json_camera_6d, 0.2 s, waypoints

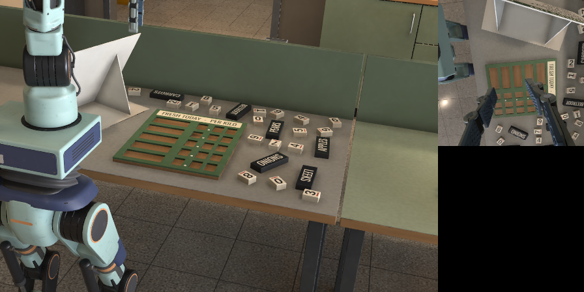R -235 -351 1713, -10 88 46, 9 -45 89, 58. Base. Camera 850, 6 -89 -45
{"arm": {"position": [-0.235, -0.351, 1.713], "rotation": [-0.991, -0.127, 0.031, 0.086, -0.453, 0.887], "gripper": 0.058}, "base": [0.000, 0.000, 0.000]}

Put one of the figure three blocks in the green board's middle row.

{"arm": {"position": [-0.275, -0.366, 1.746], "rotation": [-0.972, -0.191, 0.134, 0.207, -0.439, 0.875], "gripper": 0.058}, "base": [0.000, 0.000, 0.000]}
